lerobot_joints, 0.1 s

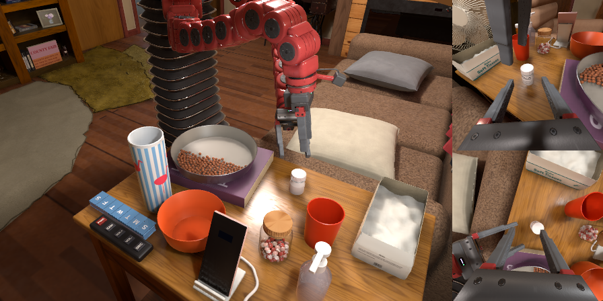R joints 43 34 -17 4 11 -35 153, 735 -332 140, 21 4 -98, 36 -93 4, 54. L joints 16 33 -37 -7 96 2 96, 702 -317 75, 61 -67 -41, -74 -67 0, 60. Torso joints 438. Camera 1016 -935 581, -54 59 -59, 74 67 -1
{"right_j1.pos": 42.7, "right_j2.pos": 33.7, "right_j3.pos": -16.6, "right_j4.pos": 4.4, "right_j5.pos": 10.7, "right_j6.pos": -34.8, "right_j7.pos": 153.1, "right_grip.pos": 68, "left_j1.pos": 16.3, "left_j2.pos": 33.1, "left_j3.pos": -36.6, "left_j4.pos": -6.9, "left_j5.pos": 96.1, "left_j6.pos": 1.5, "left_j7.pos": 95.8, "left_grip.pos": 75, "t1.pos": 437.9}

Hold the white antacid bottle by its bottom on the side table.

{"right_j1.pos": 42.9, "right_j2.pos": 33.7, "right_j3.pos": -16.6, "right_j4.pos": 4.3, "right_j5.pos": 10.9, "right_j6.pos": -34.8, "right_j7.pos": 153.2, "right_grip.pos": 68, "left_j1.pos": 16.3, "left_j2.pos": 33.1, "left_j3.pos": -36.7, "left_j4.pos": -6.9, "left_j5.pos": 96.7, "left_j6.pos": 1.6, "left_j7.pos": 95.1, "left_grip.pos": 75, "t1.pos": 434.3}
